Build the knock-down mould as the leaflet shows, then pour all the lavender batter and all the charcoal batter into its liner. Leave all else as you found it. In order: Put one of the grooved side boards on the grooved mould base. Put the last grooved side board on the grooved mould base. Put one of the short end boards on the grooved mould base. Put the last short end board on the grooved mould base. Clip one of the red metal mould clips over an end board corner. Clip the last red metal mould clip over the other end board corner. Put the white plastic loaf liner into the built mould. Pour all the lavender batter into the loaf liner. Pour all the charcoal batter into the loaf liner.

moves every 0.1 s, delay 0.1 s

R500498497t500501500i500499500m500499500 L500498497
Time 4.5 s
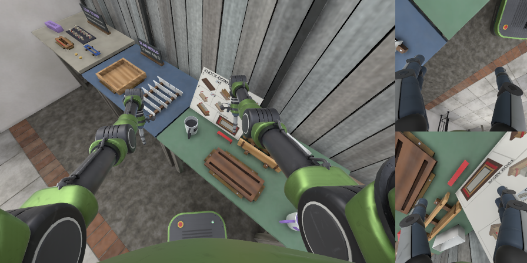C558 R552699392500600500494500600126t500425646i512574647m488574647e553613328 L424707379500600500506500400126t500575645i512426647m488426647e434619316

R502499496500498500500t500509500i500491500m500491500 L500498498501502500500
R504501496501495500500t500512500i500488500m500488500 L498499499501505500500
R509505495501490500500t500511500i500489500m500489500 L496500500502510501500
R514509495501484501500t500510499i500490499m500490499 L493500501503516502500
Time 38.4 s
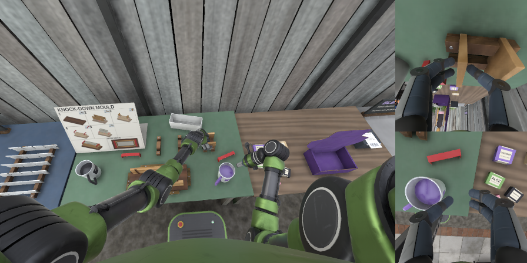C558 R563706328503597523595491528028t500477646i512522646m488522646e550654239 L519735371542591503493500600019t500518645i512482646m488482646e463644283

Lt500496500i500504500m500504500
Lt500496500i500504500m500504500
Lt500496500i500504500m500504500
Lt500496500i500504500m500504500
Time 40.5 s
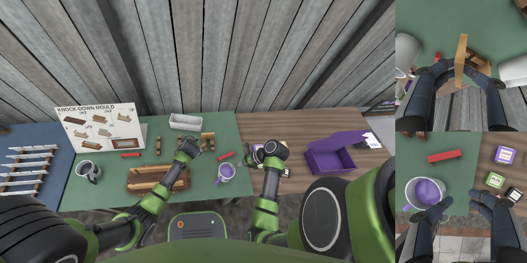C558 R564706328503597523595491528028t500477646i512522646m488522646e550654239 L502718355538590520444506582005t500510643i512487646m488487646e449654254

L476488468499474500500
L476489468499474500500
L475489468499474500500
L475490468500474501500
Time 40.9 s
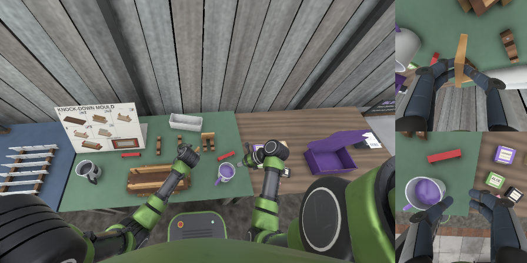C558 R564706328503597523595491528028t500477646i512522646m488522646e550654239 L493714344530590530420507560005t500510643i512487646m488487646e443655244

L474490468500474501500
L474491467500474501500
L473491467500474501500
L473491468500474501500
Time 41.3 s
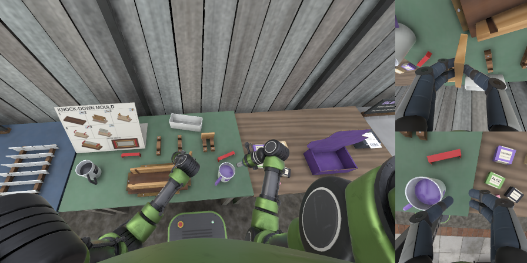C558 R564706328503597523595491528028t500477646i512522646m488522646e550654239 L486711335521591537408506538005t500510643i512487646m488487646e439654239

L472492468500474501500
L473493469500475501500
L477499474500479500500
L484509481500485500500
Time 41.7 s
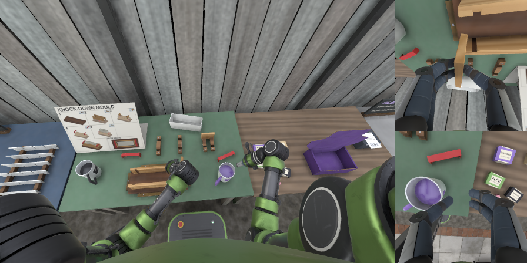C558 R564706328503597523595491528028t500477646i512522646m488522646e550654239 L476709325508591542400505506005t500510643i512487646m488487646e434653233

L491514489500491500500t500474485i500525487
hold
hold
hold
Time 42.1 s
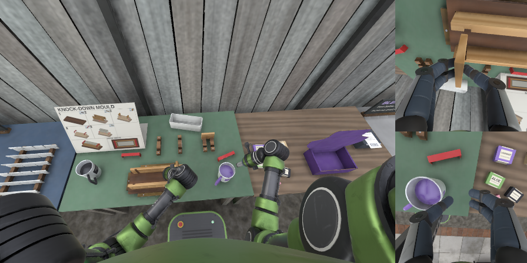C558 R564706328503597523595491528028t500477646i512522646m488522646e550654239 L473712321503590543400506496005t500510644i512487646m488487646e433653232

hold
hold
L497504499500500499500
L495509499501501497500
L494511499
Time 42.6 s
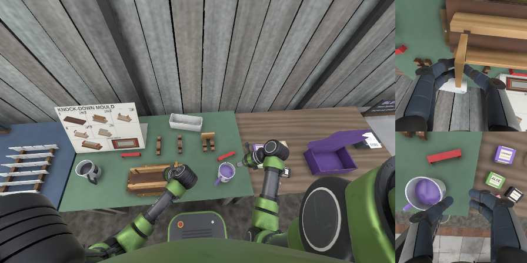C558 R564706328503597523595491528028t500477646i512522646m488522646e550654239 L472713321504591542400506496005t500510644i512487646m488487646e433653232

L496510499
L498509499
L499510499
L500515499
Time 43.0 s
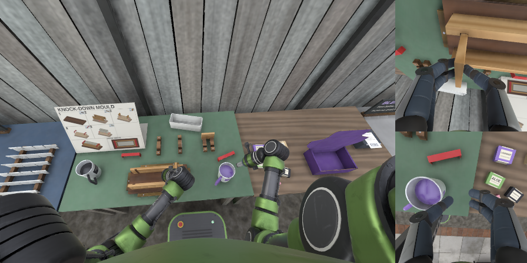C558 R564706328503597523595491528028t500477646i512522646m488522646e550654239 L471716321506590543400508497005t500510644i512487646m488487646e433653231

L500521499m500526486
L500526499
L500528499
L500527499
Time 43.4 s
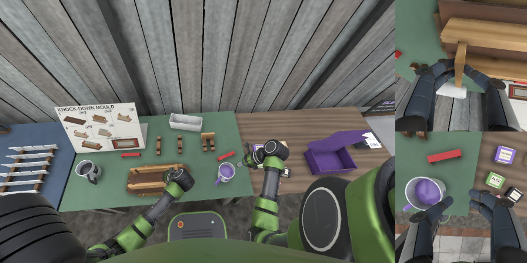C558 R564706328503597523595491528028t500477646i512522646m488522646e550654239 L471723321506590543400508497005t500510644i512488646m488487646e433653231

L500525499
L500520499
L500515499
Lt500475486
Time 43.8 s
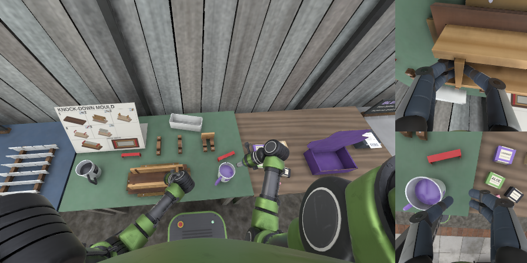C558 R564706328503597523595491528028t500477646i512522646m488522646e550654239 L471731321506590543400508497005t500510644i512488646m488487646e435653233

L499504499
hold
hold
Lt500481490i500520490m500520490
Lt500493497i500507497m500507497
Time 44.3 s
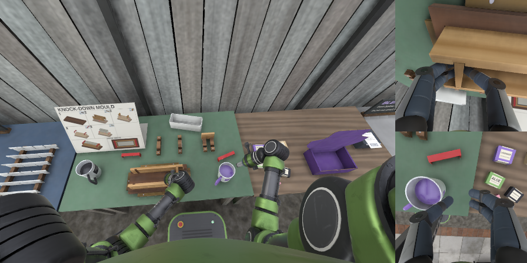C558 R564706328503597523595491528028t500477646i512522646m488522646e550654239 L471732321506590543400508497006t500510644i512488646m488488646e435653234

Lt500501500i500499500m500499500
Lt500502500i500498500m500498500
Lt500503500i500497500m500497500
Lt500504500i500496500m500496500
Lt500509501i500493500m500493500
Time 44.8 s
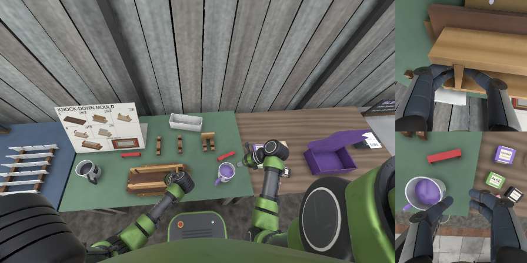C558 R564706328503597523595491528028t500477646i512522646m488522646e550654239 L471733321506590543400508497012t500513644i512484646m488484646e435653233

Li500495500m500495500
hold
Lt500503501i500499501
hold
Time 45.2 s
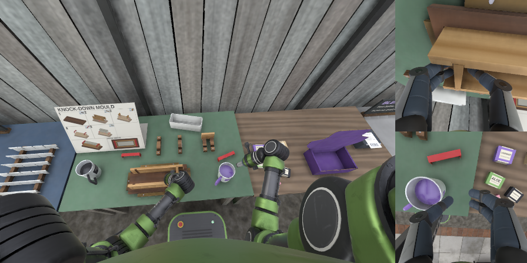C558 R564706328503597523595491528028t500477646i512522646m488522646e550654239 L471733321506590543400508497026t500522645i512479646m488479646e435654233

hold
R501497504 L500491499t500509500i500491500m500491500
R503494510501501500500 L501480499t500510500i500490500m500490501
R507490520502501500500 L502466501499502500500
R510487528503502499500 L506457504498504500500
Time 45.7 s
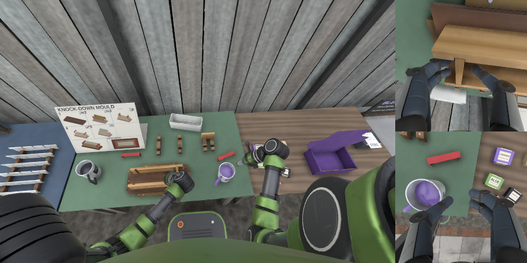C558 R564705330503597523596491528028t500477646i512522646m488522646e550654240 L471730321506590543400508497041t500530645i512472647m488472647e435653233

R512484534503502499500 L515456512496510501500m500498500
R512483536503503499500 L524460520494517501500
R510485531503502500500 L531467526493522501500
R508489524503502500500 L534472528492524501500
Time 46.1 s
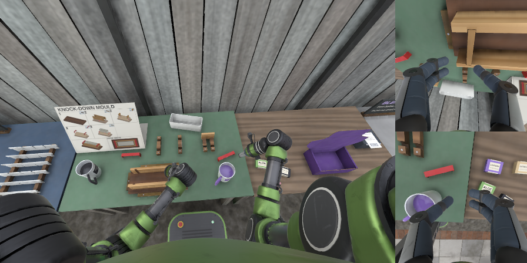C558 R568700341504596526596489525028t500477646i512522646m488522646e553655249 L476716325510592538401507508046t500532645i512469647m488469647e436654234

R505493513 L535475528492524501500
L534476528492524501500
L534476528492525501500
L533477528492525501500
